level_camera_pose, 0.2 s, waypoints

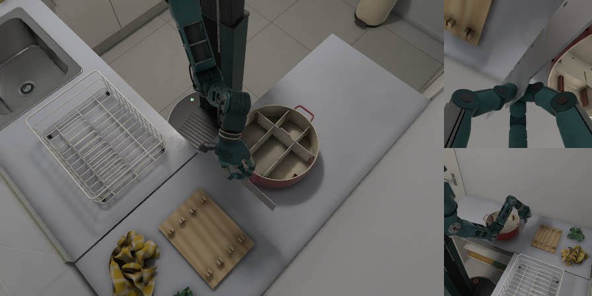R 56 915 302, 33 89 -31, 70 -1 72, 0, tips 0 -9 152, 5 3 152, -5 3 151. Base. Camera 1115, -1 92 39, 100 1 0
R514729326533589469570499572000t500500500i500500500m500500500 B500500500

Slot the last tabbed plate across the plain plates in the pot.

R523730337534589470569497572035t500527482i468482470m530482471
